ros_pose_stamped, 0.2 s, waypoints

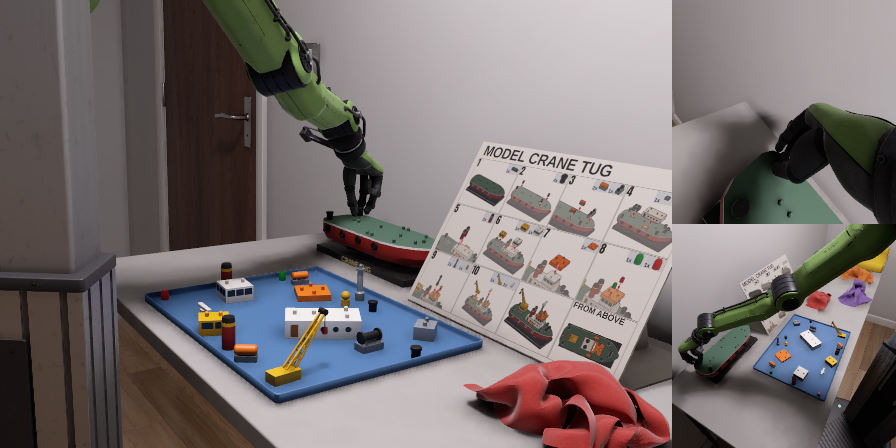R 640 -426 87, 0 0 -100, 82 -57 0, 16, tips 15 31 124, 24 61 125, 6 63 125, -10 42 58. Base. Camera -916 -421 397, 98 3 -22, 3 -100 2
pose: {position: {x: 0.6398, y: -0.4258, z: 0.0868}, orientation: {x: -0.887, y: -0.461, z: 0.000, w: 0.000}}
gripper: {position: 0.0159}
thumb: {thumb_x: 0.0151, thumb_y: 0.0312, thumb_z: 0.1245}
index: {index_x: 0.0235, index_y: 0.0612, index_z: 0.1250}
middle: {middle_x: 0.0060, middle_y: 0.0629, middle_z: 0.1251}
ring: {ring_x: -0.0100, ring_y: 0.0422, ring_z: 0.0580}
base: {forward: 0.0000, left: 0.0000, turn_left: 0.000}

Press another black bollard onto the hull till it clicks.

pose: {position: {x: 0.6398, y: -0.4257, z: 0.0868}, orientation: {x: -0.887, y: -0.461, z: 0.001, w: 0.000}}
gripper: {position: 0.0179}
thumb: {thumb_x: 0.0152, thumb_y: 0.0306, thumb_z: 0.1245}
index: {index_x: 0.0234, index_y: 0.0627, index_z: 0.1250}
middle: {middle_x: 0.0060, middle_y: 0.0634, middle_z: 0.1251}
ring: {ring_x: -0.0100, ring_y: 0.0414, ring_z: 0.0629}
